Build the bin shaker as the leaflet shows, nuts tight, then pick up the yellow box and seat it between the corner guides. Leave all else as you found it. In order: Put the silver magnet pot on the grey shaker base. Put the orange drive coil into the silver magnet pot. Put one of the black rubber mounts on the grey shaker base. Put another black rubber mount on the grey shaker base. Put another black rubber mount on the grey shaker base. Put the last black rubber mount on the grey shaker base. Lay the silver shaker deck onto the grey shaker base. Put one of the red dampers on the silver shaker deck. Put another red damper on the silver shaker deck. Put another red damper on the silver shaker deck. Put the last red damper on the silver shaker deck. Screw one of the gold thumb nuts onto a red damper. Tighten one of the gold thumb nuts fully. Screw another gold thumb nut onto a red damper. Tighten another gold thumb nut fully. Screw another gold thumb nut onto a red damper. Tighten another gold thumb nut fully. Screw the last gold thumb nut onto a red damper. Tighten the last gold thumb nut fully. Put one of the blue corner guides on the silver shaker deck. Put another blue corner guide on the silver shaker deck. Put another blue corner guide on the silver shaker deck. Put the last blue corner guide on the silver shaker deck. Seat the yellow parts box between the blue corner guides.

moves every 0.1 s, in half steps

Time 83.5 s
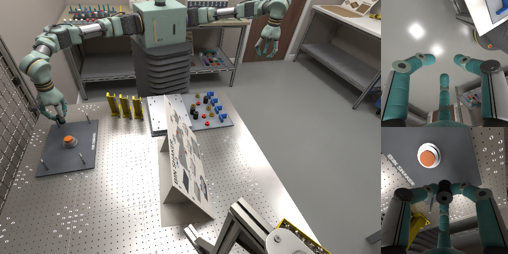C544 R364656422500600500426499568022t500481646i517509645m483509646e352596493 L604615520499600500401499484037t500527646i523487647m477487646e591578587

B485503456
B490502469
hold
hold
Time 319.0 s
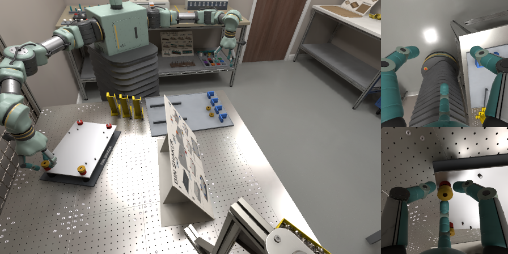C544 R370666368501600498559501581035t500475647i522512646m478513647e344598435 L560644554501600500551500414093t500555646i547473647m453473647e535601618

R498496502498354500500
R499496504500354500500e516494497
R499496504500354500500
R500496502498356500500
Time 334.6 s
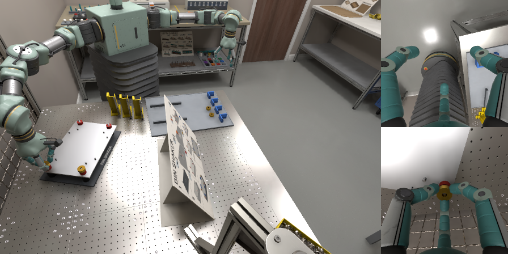C544 R370667369500600501452501412021t500482646i516509646m484510646e347596434 L560644554501600500551500414093t500555646i547473647m453473647e535602618

R500496502500626500500t500517491m521487487
R500496502500632500500i478488487
R498496502500634500500t500520489i475486484m524485484
R498496502500636500500t500522488i473485482m527483481
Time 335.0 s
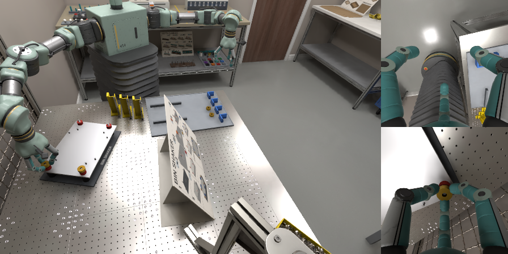C544 R370667369501600501406501467021t500482646i516509646m484510646e346597434 L560644554501600500551500414093t500555646i547473647m453473647e535602618

R499496504500636500500t500524486i471484479m528482479
R499496504500636500500e500496502
R499496504500636498500
R499494504500636498500t500523487
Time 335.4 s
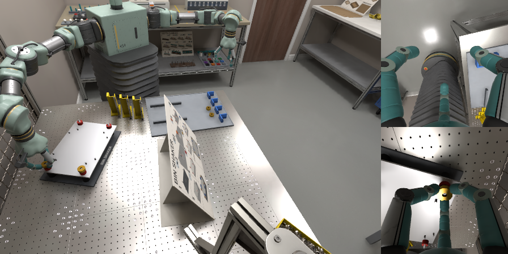C544 R370667369501600500406501534020t500482646i516509646m484509646e345596435 L560644554501600500551500414093t500555646i547473647m453473647e535602618

R499494504500636500500
R501494504500636500500
R501496504500636500500
R501496504500636498500
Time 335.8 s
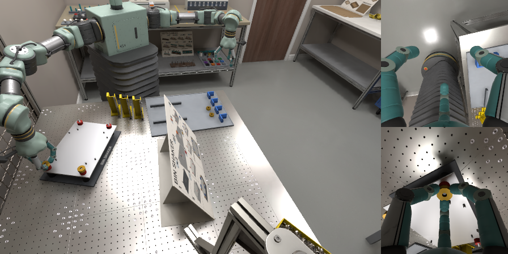C544 R370667369501600499466501594020t500482646i516509646m484509646e344597435 L560644554501600500551500414093t500555646i547473647m453473647e535602618

R501496504500636498500
R501496504500636498500
R500496502502636500500
R500496502502636500500
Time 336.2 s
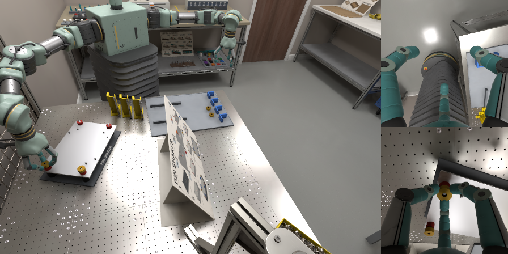C544 R370667369501600498542501591020t500482646i516509646m484509646e343597435 L560644554501600500551500414093t500555646i547473647m453473647e535602618

R500494502500636500500
R501494504500626500500
R500496502500608498500
R500496502500592498500
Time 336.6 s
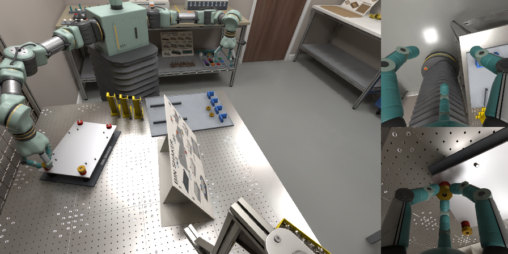C544 R370667369500600498592501540020t500482646i516509646m484510646e344598435 L560644554501600500551500414093t500555646i547473647m453473647e535602618

R500494502500582500500
R501494504500580500500e512498498
R501494504500578500500
R501494504500578500500i469487480m526480480
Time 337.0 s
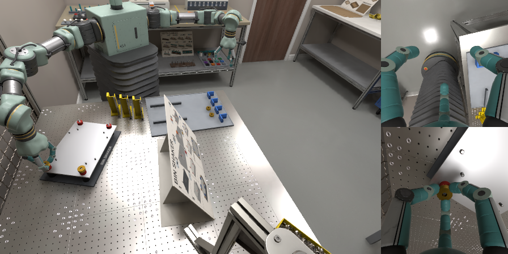C544 R370667369499600499600501500020t500482646i517507646m486511645e344598435 L560644554501600500551500414093t500555646i547473647m453473647e535602618

R501494504500578500500
R501494504500580500500
R501494504500580500500i468488479m524479480
R501496504500566500500
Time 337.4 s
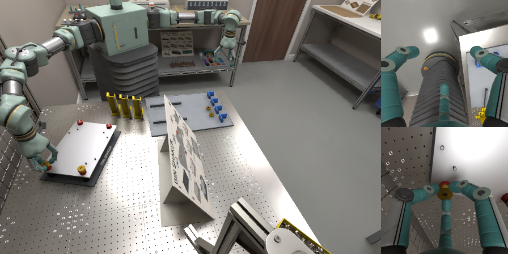C544 R370667368499600499590501457021t500482646i518506646m487512645e345598435 L560644554501600500551500414093t500555646i547473647m453473647e535602618

R501496504500542500500i467491479m522476480
hold
Ri467493480m522473479
hold
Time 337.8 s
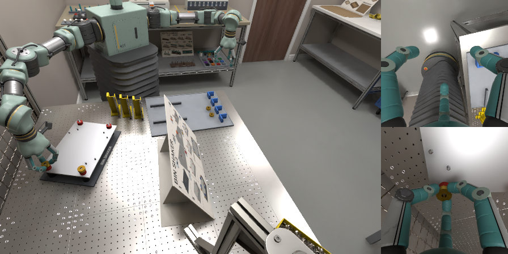C544 R370667369498600500578501437020t500482646i516504645m486513646e345599434 L560644554501600500551500414093t500555646i547473647m453473647e535602618

R498494500i468495481m522472479
R498494500498504498500
R498494500498526498500t501524486i468496481m522471478
R498494500498546500500
R498494500500544500500t501524486i467498481m521470478
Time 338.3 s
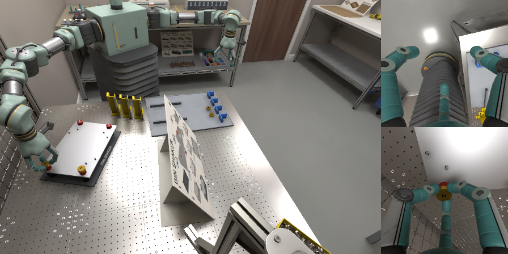C544 R370667369499600500570501429020t500482646i516504645m486513646e345599435 L560644554501600500551500414093t500555646i547473647m453473647e535602618

hold
Ri468500482m521468478
hold
Rt501524486i468501482m520467477
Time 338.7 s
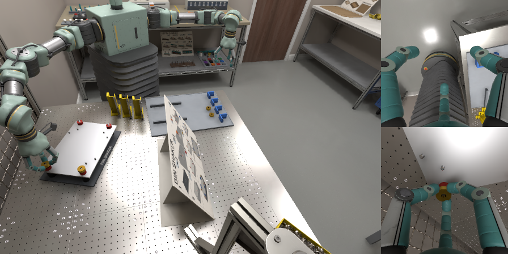C544 R370667369499600500562501421020t500482646i516504645m486513646e345599434 L560644554501600500551500414093t500555646i547473647m453473647e535602618

hold
R498496502500500500500t501524486i468502483m520466477
hold
Rt501524486i468503483m520465477
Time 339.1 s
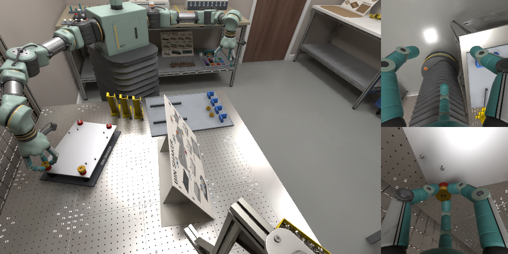C544 R370667369499600500562501422020t500482646i515505645m485513646e345599434 L560644554501600500551500414093t500555646i547473647m453473647e535602618

Rt501525486i474495485
Rt501526486i497487497
Ri501481497m528500485
Rt500521489m523506491
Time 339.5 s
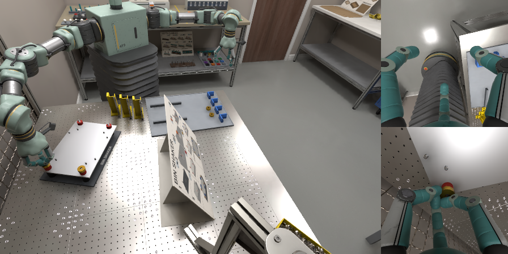C544 R369667370499600501561501421009t500487644i491503633m490489637e345599435 L560644555501600500551500414093t500555646i547473647m453473647e535602618

Ri496494496m520501490
R507496497498492500500t500515491i501497499m516502492
R506494497498480498500t500502497i514505507m503510501
R505494495498474498500t500490501i527513512m488518507
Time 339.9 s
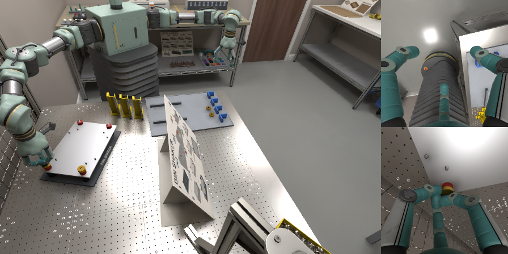C544 R369667370498600500563501423008t500486645i493503634m490489638e345599435 L560644554501600500551500414093t500555646i547473647m453473647e535602618

R506492497498476498500t500487501i530515512m482522508
R508482500500482500500t500488501i531514511m480523509
R510468508500484500500t500495500i530512509m488521505
R530456529500472500500i528510508m499508501
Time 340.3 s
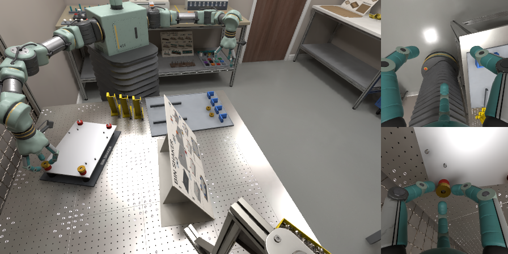C544 R371664369499600499572500431041t500473646i523515646m472513647e345597434 L560644554501600500551500414093t500555646i547473647m453473647e535602618

R555448554500452500500i506501502m504501500
R582452578500434500500t500500501i493496499m505497500
R595462590500424500500
R603472592500420500500i493497499
